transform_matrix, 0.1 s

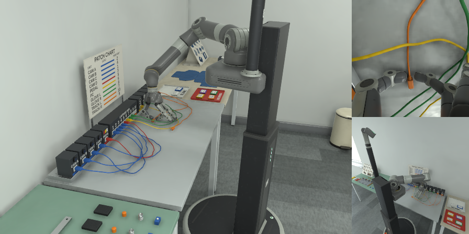R 560 -18 5, -12 9 -99, -99 -12 11, 15, tips 0 -20 157, 30 124 157, 0 18 160, -30 124 158. Base. Camera -461 1521 820, 45 -80 -40, -87 -50 1
matrix: 0.112 -0.987 -0.118 0.560 -0.988 -0.123 0.093 -0.018 -0.106 0.106 -0.989 0.005; gripper: 0.015; thumb: 0.000 -0.020 0.157; index: 0.030 0.124 0.157; middle: 0.000 0.018 0.160; ring: -0.030 0.124 0.158
base: 0.000 0.000 0.000

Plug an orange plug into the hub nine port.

matrix: 0.113 -0.986 -0.122 0.559 -0.988 -0.124 0.093 -0.018 -0.107 0.110 -0.988 0.003; gripper: 0.016; thumb: 0.000 -0.021 0.159; middle: 0.000 0.019 0.160; ring: -0.030 0.125 0.157
